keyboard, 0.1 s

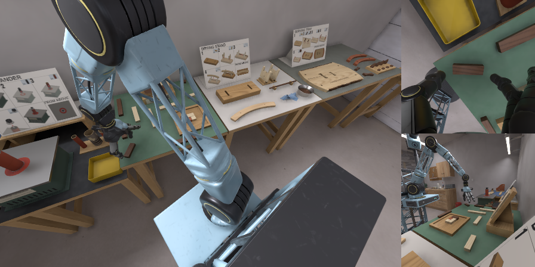R -404 681 450, 1 100 4, 14 -4 99, 102, tips 0 -64 176, 30 124 157, 0 62 178, -30 123 158. Base. Camera 749, 0 79 61, 100 0 0

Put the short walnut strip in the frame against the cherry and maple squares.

> d1 f10 w1
